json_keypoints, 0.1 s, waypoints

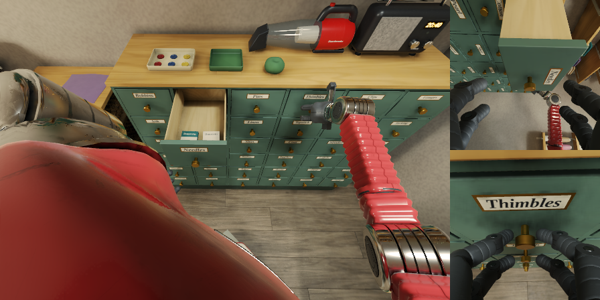R 668 197 37, 50 49 -72, 71 -71 1, 26, tips 18 -21 147, 18 21 147, -18 21 147, -18 -21 147. L 127 349 33, 100 -2 0, 0 0 100, 92, tips 18 54 147, 18 -54 147, -18 -53 147, -18 53 147. Camera 71 51 553, 39 40 -82, 72 -70 0
{"right": {"points": [608.0, 138.1, 122.8, 651.2, 213.2, 36.6, 683.8, 180.6, 36.9], "thumb": [18.4, -20.8, 146.9], "index": [18.4, 21.2, 146.9], "middle": [-18.4, 21.2, 146.9], "ring": [-18.4, -21.2, 146.9]}, "left": {"points": [7.5, 351.1, 32.7, 127.3, 348.9, 88.8, 127.6, 349.2, -23.0], "thumb": [18.3, 53.9, 146.9], "index": [18.4, -53.8, 146.9], "middle": [-18.4, -53.5, 147.0], "ring": [-18.4, 53.5, 147.0]}}

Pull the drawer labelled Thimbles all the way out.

{"right": {"points": [607.7, 137.1, 122.7, 659.8, 203.8, 37.1, 674.0, 189.7, 37.1], "thumb": [18.4, -5.8, 142.0], "index": [18.4, 1.1, 139.5], "middle": [-18.4, 0.7, 139.8], "ring": [-18.4, -0.7, 139.8]}, "left": {"points": [7.0, 351.0, 31.8, 127.0, 348.6, 87.7, 127.0, 349.4, -24.0], "thumb": [18.3, 54.1, 146.9], "index": [18.4, -54.2, 146.9], "middle": [-18.4, -53.8, 146.9], "ring": [-18.4, 53.8, 146.9]}}
